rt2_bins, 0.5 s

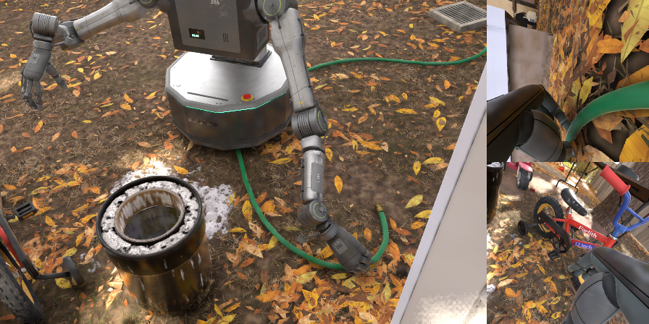R 567 -451 397, 0 0 -100, 100 0 0, 114, tips 18 -13 147, 25 124 148, 5 125 149, -15 125 145, -33 123 122. L 618 739 16, -42 54 -73, -79 -61 0, 7, tips 18 -37 148, 18 -74 150, 7 -52 89, -12 -48 78, -25 -46 71. Camera 1436 763 1205, -65 -34 -68, -40 91 -7

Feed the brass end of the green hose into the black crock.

0 128 128 128 128 128 128 0 128 128 128 128 128 128 128 128 128 128 128 128 128 128 128 129 123 154 130 132 131 255 129 112 123 131 145 122 128 128 125 129 128 125 128 128 126
